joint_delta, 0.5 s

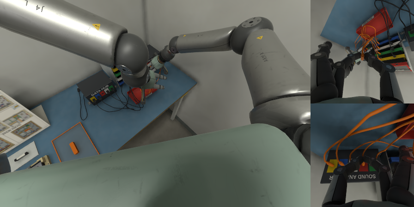R joints 91 25 -122 74 -28 -2 18, 738 -114 64, 47 31 -83, -56 83 -1, 0, tips 0 -5 144, 23 89 140, 0 7 146, -23 89 140. L joints 119 7 -107 127 -69 -18 103, 467 -41 241, 54 -16 -82, 28 96 -1, 3, tips 0 12 144, 23 -78 145, 0 -8 146, -23 -84 143. Torso joints 791. Base. Camera 118 -15 659, 47 -9 -88, -19 -98 0

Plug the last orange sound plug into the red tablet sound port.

R497507502508511491496501t500516492i500490505m500475486r500492504 L499502499499501499497497t500488494i500500500m500521489r500496497 B500500501
